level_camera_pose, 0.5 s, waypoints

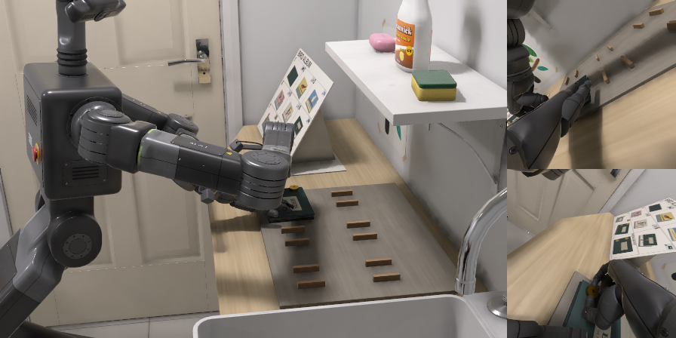R 21 759 1588, 1 100 -1, -6 1 100, 8, tips 17 30 106, 18 62 108, 7 44 70, -10 40 62, -21 40 56. L -26 792 1455, 21 98 5, -95 22 -23, 29, tips 56 -104 74, 26 -143 96, 4 -154 101, -18 -145 97, -40 -123 85. Base. Camera 1560, -1 40 92, 100 3 0
R505690647501600499494501600008t500500500i500500500m500500500r500500500l500500500 L493698614521598505405522477029t500500500i500500500m500500500r500500500l500500500 B500500500

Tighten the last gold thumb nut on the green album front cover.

R505690647500600499573501568000t503521489i505479486m500500496r500501496l500500497 L493700614515599504404515477015t500501500i500500501m501525521
